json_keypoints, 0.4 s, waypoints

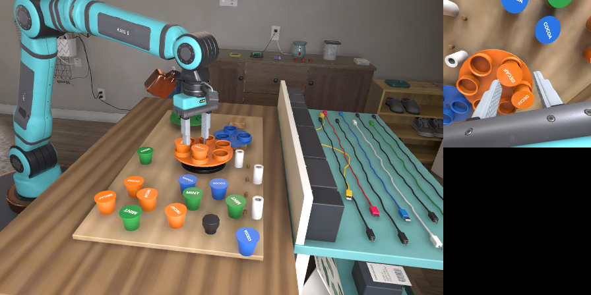R 754 -363 128, 0 0 -100, -72 -69 0, 53. Camera 820 -1137 492, 0 89 -45, 100 2 4
{"arm": {"points": [754.3, -362.6, 248.5, 780.4, -337.2, 128.5, 728.0, -387.8, 128.5]}}

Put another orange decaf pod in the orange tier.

{"arm": {"points": [627.4, -457.3, 235.9, 662.9, -440.0, 115.9, 592.0, -474.8, 115.9]}}
